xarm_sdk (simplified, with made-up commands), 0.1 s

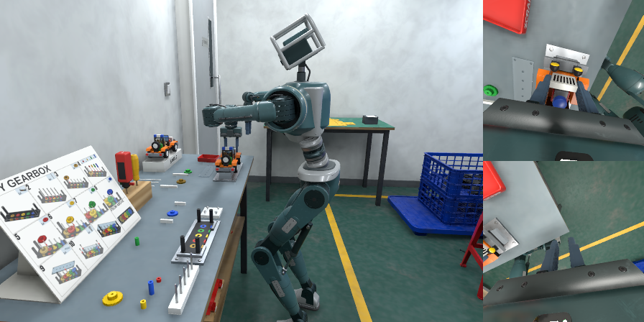R 401 -323 947, 0 1 -100, 1 -100 -1, 20. L 405 -77 896, 0 0 -100, -96 -26 0, 47. Base. Camera -260 1418 1298, 36 -89 -27, -93 -37 -1
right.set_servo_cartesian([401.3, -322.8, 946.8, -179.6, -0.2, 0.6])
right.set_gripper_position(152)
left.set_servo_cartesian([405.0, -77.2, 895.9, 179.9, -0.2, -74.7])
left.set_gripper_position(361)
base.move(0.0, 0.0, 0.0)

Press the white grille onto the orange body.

right.set_servo_cartesian([401.2, -322.9, 946.6, -179.6, -0.3, 0.6])
left.set_servo_cartesian([405.1, -77.2, 894.4, 179.9, -0.1, -74.6])
left.set_gripper_position(284)
